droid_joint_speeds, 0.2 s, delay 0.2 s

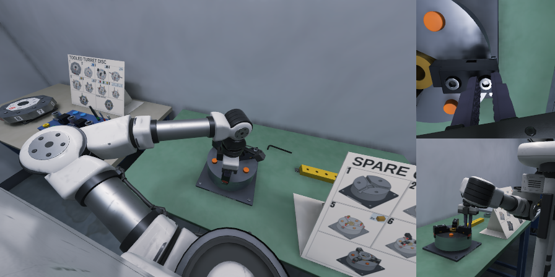R joints -84 106 79 139 72 85 -157, 544 63 163, 1 1 -100, -98 -20 -1, 15. Torso joints 669. Base. Camera 246 29 614, 67 25 -70, 35 -94 0

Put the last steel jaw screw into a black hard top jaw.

[0.03, -0.23, -0.09, 0.01, 0.09, 0.21, 1.41, 1.00, -0.004, 0.000, 0.000, 0.00]
